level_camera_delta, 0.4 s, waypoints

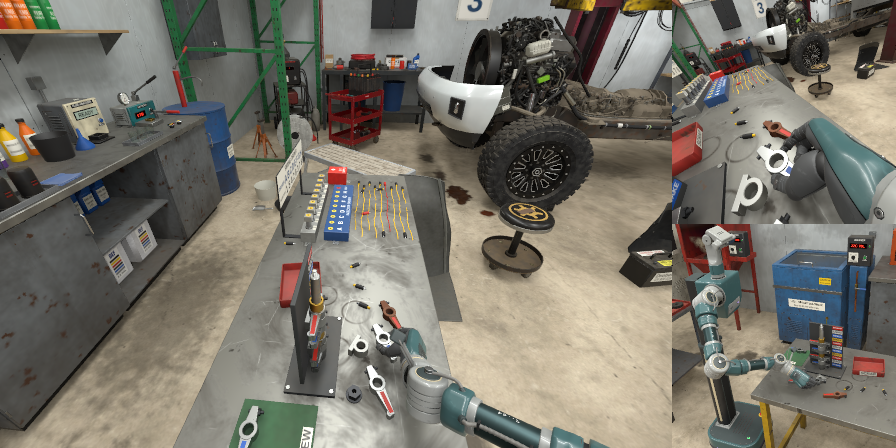R 125 657 466, -53 64 55, 72 -1 70, 17, tips 13 24 124, 17 68 126, 7 44 68, -10 40 60, -21 39 55. Base. Camera 1508, 0 55 84, 100 0 0

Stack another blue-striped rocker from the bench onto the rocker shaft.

R472404493500508500485t506526492i502474491m500500496r500501497l500501497 B500500500
